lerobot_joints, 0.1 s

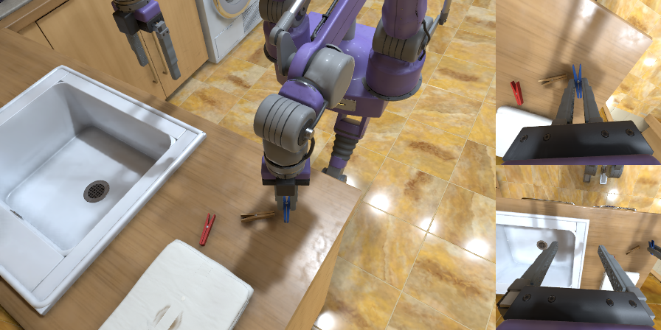R joints -1 8 70 0 82 1, 449 -167 230, 0 0 -100, 0 100 0, 80. L joints -1 19 98 0 81 32, 507 164 52, 1 0 -100, -50 86 0, 13. Torso joints 277. Camera 801 348 674, -43 -40 -81, -56 82 -10
{"right_j1.pos": -1.3, "right_j2.pos": 7.8, "right_j3.pos": 70.1, "right_j4.pos": -0.2, "right_j5.pos": 81.7, "right_j6.pos": 1.3, "right_grip.pos": 100, "left_j1.pos": -1.4, "left_j2.pos": 19.1, "left_j3.pos": 98.1, "left_j4.pos": -0.3, "left_j5.pos": 81.3, "left_j6.pos": 31.6, "left_grip.pos": 16, "t1.pos": 276.8}

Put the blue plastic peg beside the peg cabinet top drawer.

{"right_j1.pos": -1.2, "right_j2.pos": 7.8, "right_j3.pos": 70.1, "right_j4.pos": -0.2, "right_j5.pos": 81.7, "right_j6.pos": 1.3, "right_grip.pos": 100, "left_j1.pos": -3.2, "left_j2.pos": 16.0, "left_j3.pos": 100.2, "left_j4.pos": -0.5, "left_j5.pos": 81.8, "left_j6.pos": 24.4, "left_grip.pos": 0, "t1.pos": 276.8}
